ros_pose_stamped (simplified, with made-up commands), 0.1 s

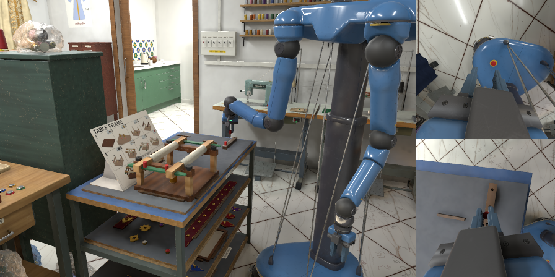R 25 -659 883, -33 -36 -87, -75 67 0, 14. L 175 213 567, 0 0 -100, 0 -100 0, 38. Base. Camera 1280 782 1436, -57 -76 -30, -80 60 0
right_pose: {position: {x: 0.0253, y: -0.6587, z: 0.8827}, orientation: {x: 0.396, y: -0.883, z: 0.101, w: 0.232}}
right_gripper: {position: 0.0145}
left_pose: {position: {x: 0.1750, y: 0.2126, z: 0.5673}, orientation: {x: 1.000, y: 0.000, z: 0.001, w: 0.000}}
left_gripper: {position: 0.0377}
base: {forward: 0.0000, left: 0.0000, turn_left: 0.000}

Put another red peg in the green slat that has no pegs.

right_pose: {position: {x: 0.0718, y: -0.6441, z: 0.9076}, orientation: {x: 0.456, y: -0.858, z: 0.104, w: 0.212}}
right_gripper: {position: 0.0000}
left_pose: {position: {x: 0.1750, y: 0.2126, z: 0.5672}, orientation: {x: 1.000, y: 0.000, z: 0.001, w: 0.000}}
base: {forward: 0.0001, left: 0.0002, turn_left: 0.000}
